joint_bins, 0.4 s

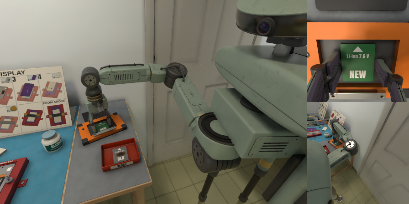R joints 81 110 -85 98 110 -92 76, 662 -251 27, 0 0 -100, -85 -52 0, 60. Torso joints 527. Base. Camera 428 306 495, -3 -85 -52, -100 2 1

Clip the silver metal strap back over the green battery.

127 131 140 123 132 116 102 128 128 128 128 128
